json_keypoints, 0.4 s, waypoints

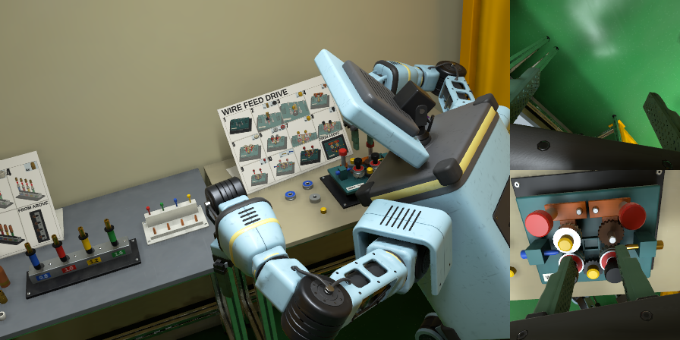R 410 -316 147, 0 1 -100, -52 -85 -1, 43. L 373 421 248, 0 0 -100, 0 100 0, 110. Base. Camera -249 1123 1118, 51 -67 -54, -84 -53 -14
{"right": {"points": [409.4, -317.4, 266.9, 426.0, -289.7, 147.1, 393.2, -343.2, 146.6]}, "left": {"points": [372.9, 420.8, 368.2, 372.9, 485.7, 248.1, 373.0, 355.7, 248.3]}, "base": [0.0, 0.0, 0.000]}

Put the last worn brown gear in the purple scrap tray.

{"right": {"points": [396.9, -334.6, 259.7, 410.9, -306.4, 139.7, 383.1, -362.7, 139.7]}, "left": {"points": [373.1, 420.8, 368.3, 373.1, 485.8, 248.3, 373.2, 355.8, 248.3]}, "base": [0.2, 0.5, 0.001]}
